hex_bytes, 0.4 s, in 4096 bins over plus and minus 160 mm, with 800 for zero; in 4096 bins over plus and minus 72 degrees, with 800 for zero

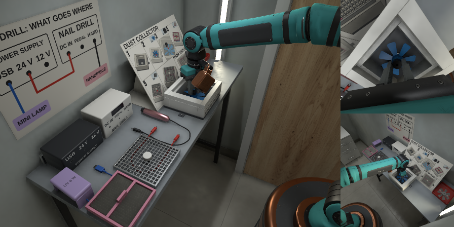R 95 564 860, 0 100 0, 87 0 50, 24. Camera 621, -1 63 78, 100 1 0

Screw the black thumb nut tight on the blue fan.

7FE7FF808801802B9AFF8
